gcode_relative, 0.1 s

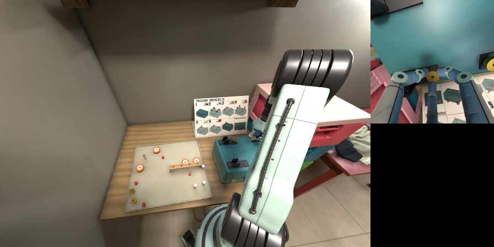R 168 -459 183, 0 1 -100, 96 28 0, 21, tips 0 -17 146, 17 9 146, -16 10 146. Base. Camera 38 160 757, 58 -44 -69, -60 -80 0

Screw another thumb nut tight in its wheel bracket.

G91 G1 X0.0 Y0.0 Z0.0 A-0.2 B0.0 C-10.5 S6.5
